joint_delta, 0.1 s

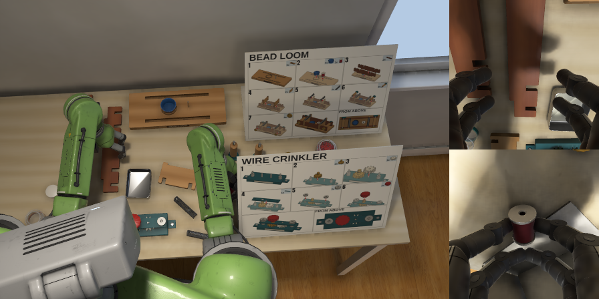R joints -16 -18 69 38 37 -136 101, 417 -161 26, -22 -30 -93, 81 -58 0, 17, tips 19 -17 146, 18 16 146, -18 7 141, -18 -5 141. L joints 2 -21 74 48 45 -127 141, 484 213 80, 0 0 -100, 14 -99 0, 70, tips 18 43 146, 18 -43 147, -18 -43 147, -18 43 147. Torso joints 749. Base. Camera -25 -194 1469, 37 4 -93, 12 -99 0

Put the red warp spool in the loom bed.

R500500500500500500500485t500519492i500476489m500488494r500513494 L500500500500500500500501t500501500i500500500m500500500r500500500 B500500500
